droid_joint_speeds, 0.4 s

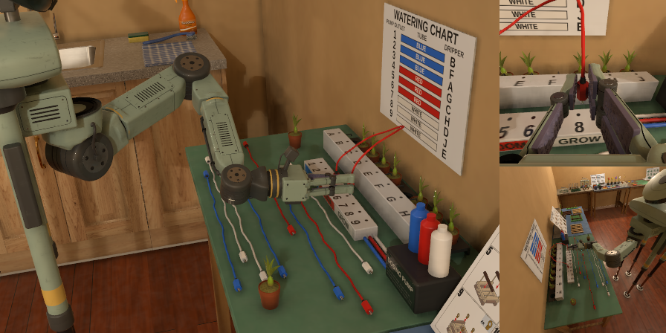R joints -30 105 112 133 2 -82 64, 755 -250 119, 95 -30 -9, -30 -95 1, 14. Torso joints 602. Base. Camera 133 -1215 720, 34 83 -44, 91 -41 -6

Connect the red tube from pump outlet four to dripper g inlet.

[0.20, -0.05, 0.06, -0.61, 0.03, 0.41, -0.03, 1.00, -0.001, 0.000, 0.000, 0.000]
